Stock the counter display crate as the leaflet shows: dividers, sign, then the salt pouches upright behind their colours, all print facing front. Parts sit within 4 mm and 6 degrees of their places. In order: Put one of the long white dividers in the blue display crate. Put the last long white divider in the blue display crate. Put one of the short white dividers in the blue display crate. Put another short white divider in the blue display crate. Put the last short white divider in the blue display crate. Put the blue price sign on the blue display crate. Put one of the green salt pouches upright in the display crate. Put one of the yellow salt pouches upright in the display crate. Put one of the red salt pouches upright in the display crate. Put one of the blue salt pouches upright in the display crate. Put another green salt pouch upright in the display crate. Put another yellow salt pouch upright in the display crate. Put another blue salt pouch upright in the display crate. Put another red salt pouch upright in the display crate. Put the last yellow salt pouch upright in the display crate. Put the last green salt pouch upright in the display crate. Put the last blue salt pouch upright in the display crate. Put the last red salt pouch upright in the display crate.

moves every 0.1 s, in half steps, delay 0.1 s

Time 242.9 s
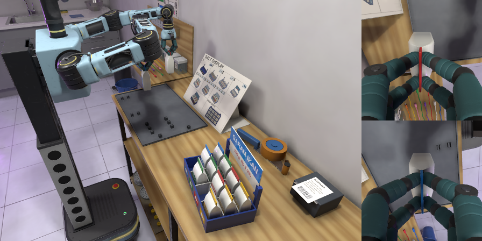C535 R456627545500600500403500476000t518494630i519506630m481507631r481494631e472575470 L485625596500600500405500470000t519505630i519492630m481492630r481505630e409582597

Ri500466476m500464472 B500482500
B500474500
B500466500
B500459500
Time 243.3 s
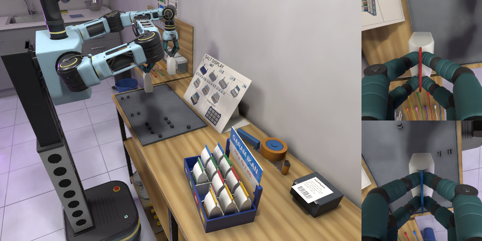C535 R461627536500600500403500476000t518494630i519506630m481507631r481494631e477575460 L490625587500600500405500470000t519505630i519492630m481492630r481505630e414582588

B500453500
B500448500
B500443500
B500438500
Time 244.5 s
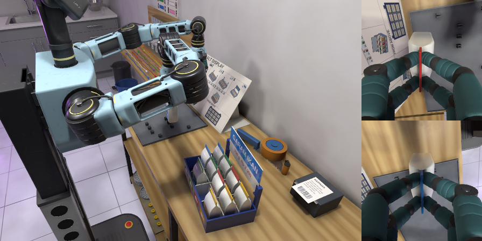C535 R496627464500600500403500476000t518494630i519506630m481507631r481494631e511575389 L525625515500600500405500470000t519505630i519492630m481492630r481505630e449582517

B500435500
B499439500
B499444500
B500450500
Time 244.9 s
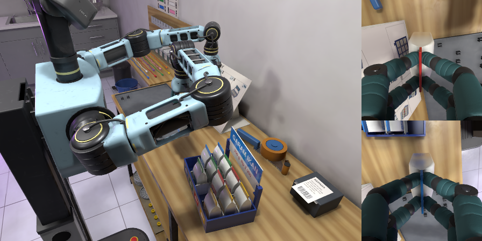C535 R506627443500600500403500476000t518494630i519506630m481507631r481494631e520575371 L535625494500600500405500470000t519505630i519492630m481492630r481505630e458582499

Lt500480489i500536471 B500456500
B500462500
B500469500
B500476500
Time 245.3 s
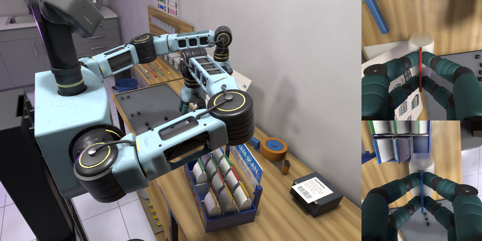C535 R514627427500600501403500476000t518494630i519506630m481507631r481494631e528575354 L543625478500600500405500470000t519505630i519492630m481492630r481505630e466582481

B500483500
B500491500
hold
hold
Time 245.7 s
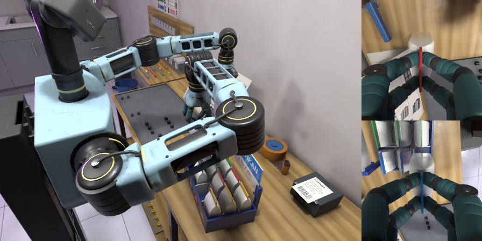C535 R517627421500600501403500476000t518494630i519506630m481507631r481494631e532575347 L546625472500600500405500470000t519505630i519492630m481492630r481505630e469582474

hold
hold
hold
R499500494
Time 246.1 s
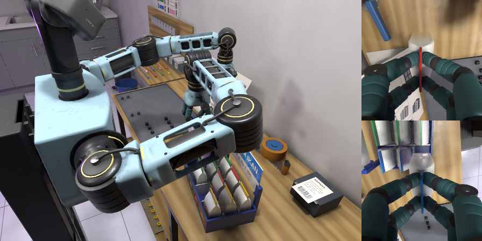C535 R516627422500600500403500476000t518494630i519506630m481507631r481494631e532575347 L545625473500600500405500470000t519505630i519492630m481492630r481505630e469582475

R499512496
R498532498500502500500
R498562498
R498588498502502500500
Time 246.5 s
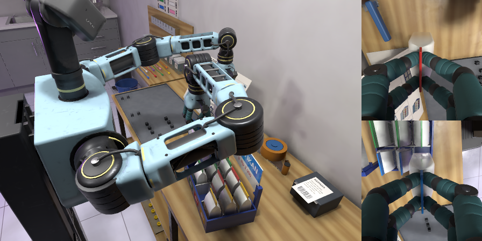C535 R516631422500600500403500477000t518494630i519506630m481507631r481494631e532576347 L545625473500600500405500470000t519505630i519492630m481492630r481505630e469582475

R499588496502502500500
R497568495
R496536497
R496514497
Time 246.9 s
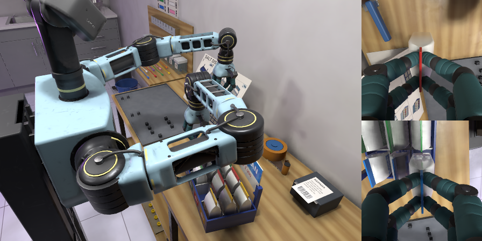C535 R516646422499600501403500478000t518494630i519506630m481507631r481494631e533583347 L546625473500600500405500470000t519505630i519492630m481492630r481505630e469582475

hold
hold
hold
R498500498
R498510500
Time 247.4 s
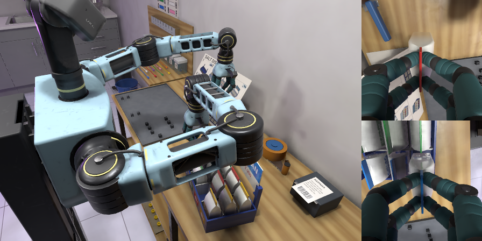C535 R516646422500600501403500478000t518494630i519506630m481507631r481494631e533584347 L545625473500600500405500470000t519505630i519492630m481492630r481505630e469582475

R498534500
R498560500498500500500
R498574500
R498574500500500500500
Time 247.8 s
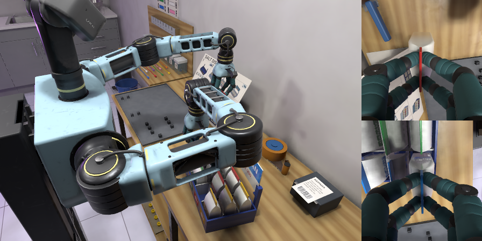C535 R516653422499600500403499478000t518494630i519506630m481507631r481494631e533588349 L545625473500600500405500470000t519505630i519492630m481492630r481505630e469582475

R496554497
R497534495
R497514495
hold
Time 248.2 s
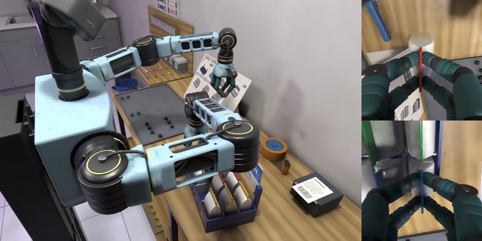C535 R516663423499600500403499478000t518494630i519506630m481507631r481494631e533591349 L545625473500600500405500470000t519505630i519492630m481492630r481505630e469582475

hold
hold
Rt500516490i500473483m500471480r500529481 L495498493500494500500
Rt500506497i500490496m500489495r500511495 L495498487500488500500
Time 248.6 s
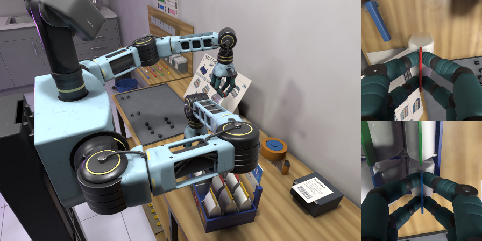C535 R516663422499600500403499478000t518494630i519506631m481507631r481494631e533592349 L545625473500600500405500469000t519505630i519492630m481492630r481505630e469582475

R498498498t500499500i500501500m500501500r500499500 L491498476500476500500
R498496498t500497500i500503500m500503500r500497500 L489498465500466500500
R498488498t500495500i500505500m500505500r500495500 L486498458500458500500
R498476498t500490500i500509499m500509499r500489499 L487498454500456500500
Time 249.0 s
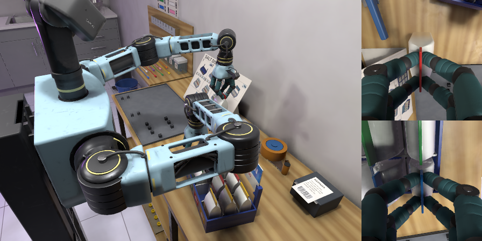C535 R516663422499600500403499478002t518491630i519509631m481510631r481492632e533592349 L544625469500600500410500456000t519505630i519492630m481492630r481505630e469582475

R502456490t500492501i500508500 L485496454500454500500
R509442475t500495501m500505500r500494500 L485496452500454500500
R521442447r500498500 L485498452498454500500
R535454419i500501500 L485498452498454500500
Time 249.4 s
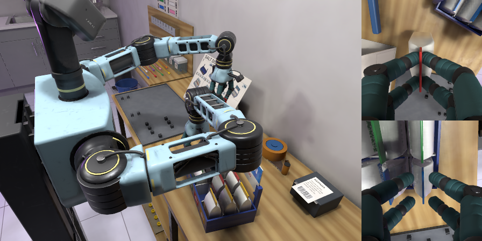C535 R517655420500600501403500478018t518483631i519517631m481517631r481483631e534589347 L542625461500600500426500433000t519505630i519492630m481492630r481505630e468582476

R548470393 L485498452500452500500
R553482380 L487498453500452500500
R556486375 L487498453500454500500
R556488375e492494378 L487498454500454500500
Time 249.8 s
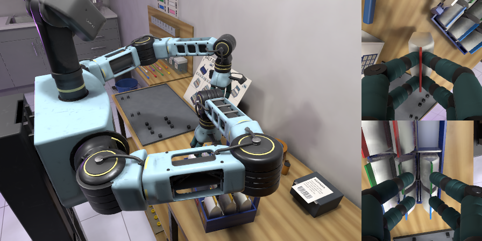C535 R526650403500600501403500478018t518483631i519517631m481517631r481483631e537585330 L541626453500600500449500414000t519505630i519492630m481492630r481505630e468582476

R556488375e481494380 L484498456500454500500
R556488375 L484498456500454500500
R554488374 L484498456500454500500
R553488376 L485498454500454500500
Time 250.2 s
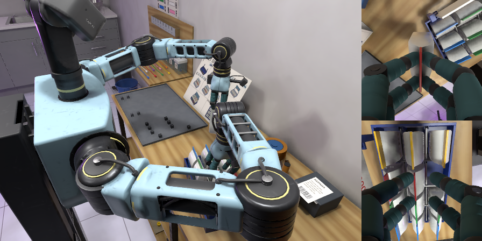C535 R537648381500600502403500478018t518483631i519517631m481517631r481483631e535585307 L539626445500600500474500403000t519505630i519492630m481492630r481505630e468582476

R553490378 L485498454500452500500
R551490386 L485498454500452500500
R540492410 L486498456500454500500
R527494436 L486498456498454500500
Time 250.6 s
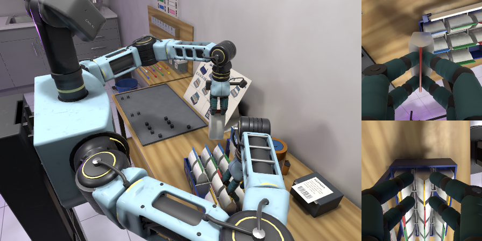C535 R546646361499600502403500478018t518483631i519517631m481517631r481483631e527587288 L537626437500600501503501400000t519505630i519492630m481492630r481505630e470581474

R513496466 L486498458498454500500
L484498458500454498500
L484498458500454500500
L484498456500454500500
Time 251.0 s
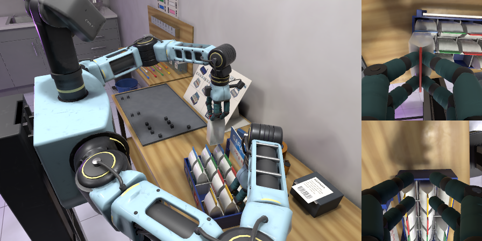C535 R549646355499600501403499478018t518483631i519517631m481517631r481483631e523588283 L535626429501600501531501405000t519505630i519492630m481492630r481505630e471581472

L484498456500454500500
L484498456500454500500
L484500456500454500500
L484500456500452500500
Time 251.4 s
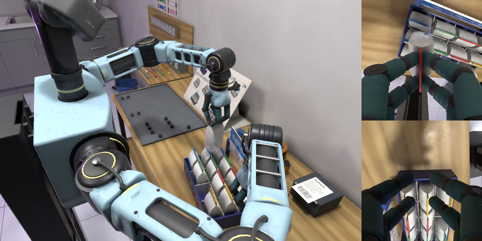C535 R549646355499600501403499478018t518483631i519517631m481517631r481483631e523587283 L533626420500600501559501419000t519505631i519492630m481492630r481505630e474580468

L484498456500452500500
L484498456500454500500t500481490i500536471m500535474
L484498456500454500500
L484498456500454500500
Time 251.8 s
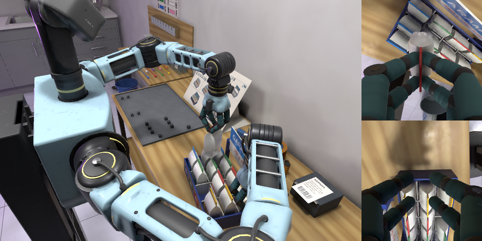C535 R549646355499600501403499478018t518483631i519517631m481517631r481483631e523587283 L531627413500600501577501437000t519505631i519493630m481492630r481505630e475579466

L486498456500454500500
L486498456500454500500
L486498458500454500500
L484498458500452500500
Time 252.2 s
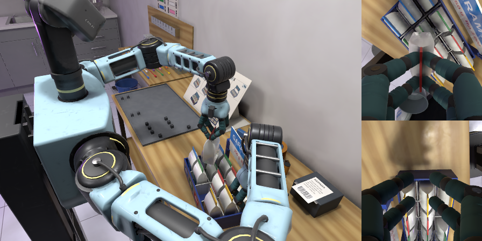C535 R549646355499600501403499478018t518483631i519517631m481517631r481483631e523587283 L529627404499600501593501464000t519505631i519493630m481493630r481505630e478578460

L484498456500452500500
L484498456500454500500
L484498456500454500500
L486498456500454500500
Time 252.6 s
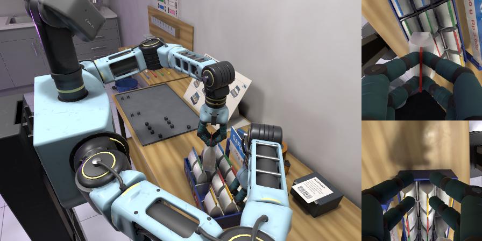C535 R549646355499600500403499478018t518483631i519517631m481517631r481483631e523587283 L527627397499600501600502492000t519505631i519493630m481493630r481505630e480577456

L486500458498454500500e508488471
L486500460498458500500
L487498471500466500500
L490496478500476500500
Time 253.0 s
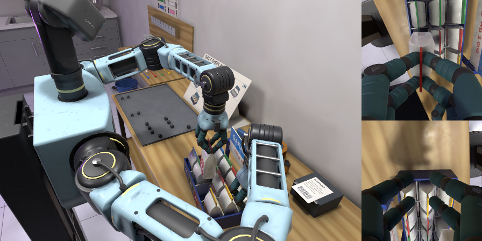C535 R549646355499600501403499478018t518483631i519517631m481517631r481483631e523587283 L525627390498600501599501516000t519505631i519493630m481493630r481505630e480576452

hold
hold
hold
L496498501
hold
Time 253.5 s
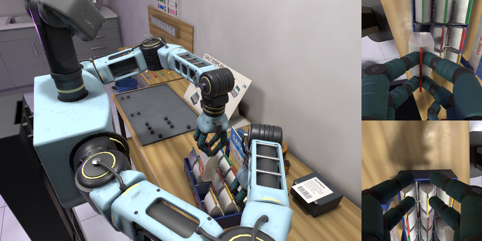C535 R549646355499600501403499478018t518483631i519517631m481517631r481483631e523587283 L525627388498600501597502524000t519505631i519493630m481493630r481505630e481575450

hold
hold
R495498503 L495498503
L495498505
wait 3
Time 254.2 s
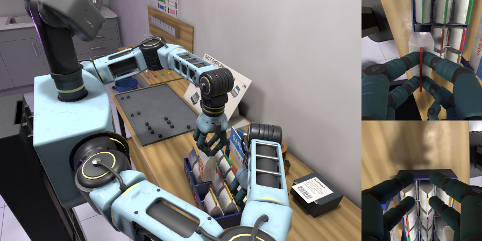C535 R549646355499600500403499478018t518483631i519517631m481517631r481483631e523587283 L525627388498600501597502523000t519505631i519493630m481493630r481505630e481575450

hold
L498512502500498498500t500480489m500534474r500468475
L498532502
L497564504
L497588504500498498500
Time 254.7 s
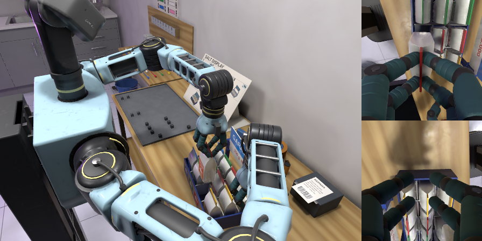C535 R549646355499600501403499478018t518483631i519517631m481517631r481483631e523587283 L525631388499600501597501524000t519505631i519493630m481493630r481505630e481577451

L497586504
L496568501
L496536501
R496498501
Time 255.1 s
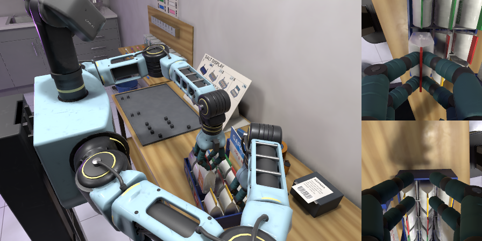C535 R549646355499600501403499478018t518483631i519517631m481517631r481483631e523587283 L525645389499600501597501525000t518505631i519493630m481493630r481505630e482583451

hold
hold
hold
L498512502
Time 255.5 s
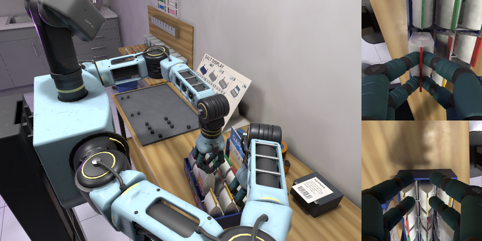C535 R549646355499600501403499478018t518483631i519517631m481517631r481483631e523587283 L525646389499600501597500525000t518505631i519493630m481493630r481505630e482583451

L498528502
L496552501
L496568499500502498500
L496570501
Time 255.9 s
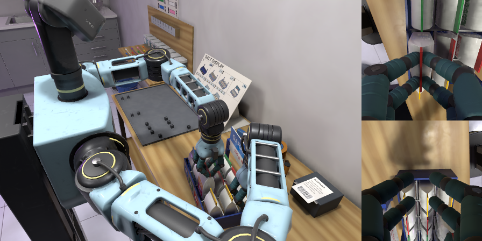C535 R549646355499600501403499478018t518483631i519517631m481517631r481483631e523587283 L525652389499600501597500525000t518505631i519493630m481493630r481505630e482585451

L496560501
L496540501
L496522501
hold
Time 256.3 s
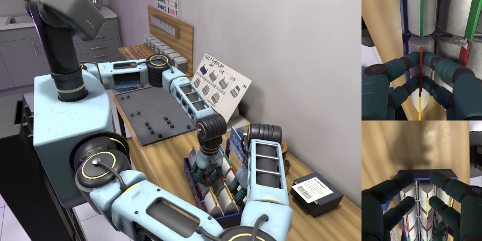C535 R549646355499600501403499478018t518483631i519517631m481517631r481483631e523587283 L525663389500600501597500524000t518505631i519493630m481493630r481505630e483591450

L498502502
hold
hold
R498482491 Lt500485493i500528481m500527482r500475483
R498464479 L498498500t500495498i500511495m500510495r500491495
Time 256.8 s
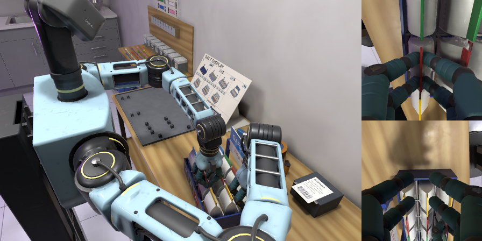C535 R549645355499600501403499478018t518483631i519517631m481517631r481483631e523587283 L525663389500600501597500524000t518505631i519493630m481493630r481505630e483591450

R496432460 Lt500501500i500499500m500499500r500501500
R494414448498500500500 L496496499t500503500i500497500m500497500r500503500
R494416448 L496490501t500505500i500495500m500495500r500504500
R496436460 L496478501t500511499i500490500m500490500r500510500
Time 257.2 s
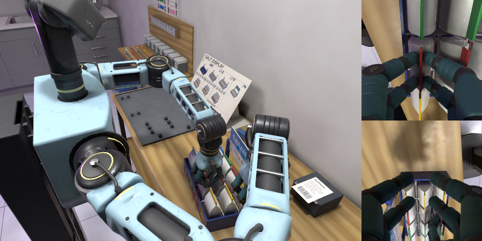C535 R549634348500600501403500478018t518483631i519517631m481517631r481483631e519586279 L525663389500600501597500524002t519508631i519490631m481490630r481508631e483591450

R496464479498500500500 L493454507
R497482493 L487430512t500506500i500496501m500496501
L478404520
L467386524498500502500
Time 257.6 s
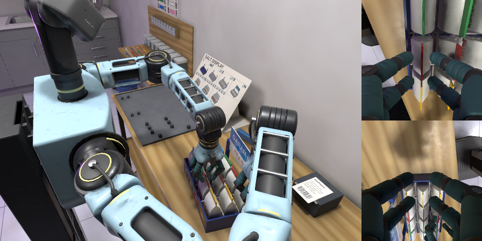C535 R549628344500600500403500478018t518483631i519517631m481517631r481483631e516586276 L524654390500600501597499524019t519518631i519482631m481482631r481516631e482588452

L462378527
L462382527
L469408522
L478436516
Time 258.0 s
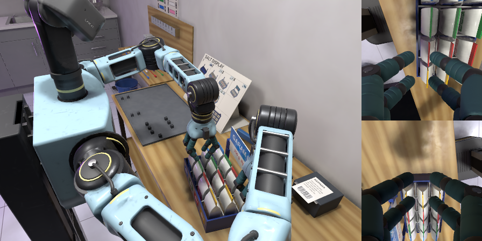C535 R549628344500600500403500478018t518483631i519517631m481517631r481483631e517586276 L517632394501600500597499524018t519517631i519483631m481483631r481517631e477576460

L488466510
L493484505
hold
hold
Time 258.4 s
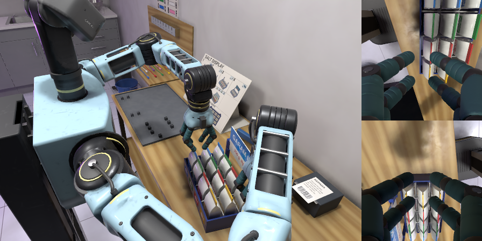C535 R549628344500600500403500478018t518483631i519517631m481517631r481483631e517586276 L516628395500600500597500524018t519517631i519483631m481483631r481517631e476575461

hold
hold
hold
hold
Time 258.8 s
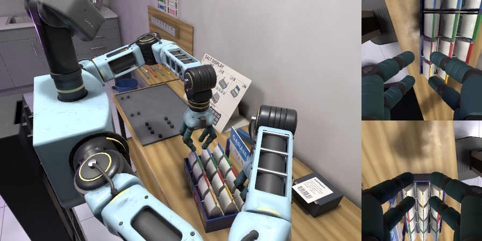C535 R549628344500600500403500478018t518483631i519517631m481517631r481483631e517585276 L516628395500600500597500524018t519517631i519483631m481483631r481517631e477575461

hold
hold
hold
hold
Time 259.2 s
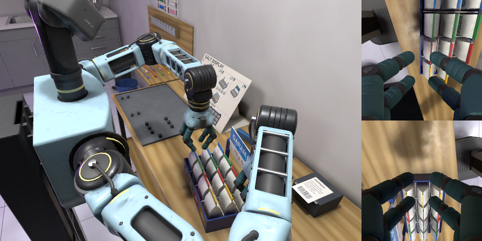C535 R549628344500600500403500478018t518483631i519517631m481517631r481483631e517586276 L516628395500600500597500524018t519517631i519483631m481483631r481517631e477575461

done
